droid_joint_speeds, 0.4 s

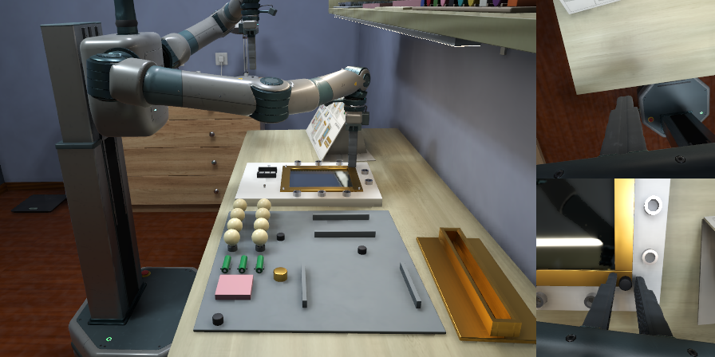R joints 82 11 -80 61 79 -93 58, 741 -51 46, 0 0 -100, 15 99 0, 27. L joints 120 67 -86 128 -61 106 -114, 403 340 301, 0 0 -100, 0 -100 0, 0. Torso joints 636. Base. Camera 557 -1406 512, -6 93 -36, 100 5 -3

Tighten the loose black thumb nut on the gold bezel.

[0.05, 0.00, -0.10, -0.01, 0.08, 0.06, -2.11, 0.79, 0.00, 0.00, 0.00, 0.00, 0.00, 0.00, 0.00, 1.00, -0.001, 0.000, 0.000, 0.000]
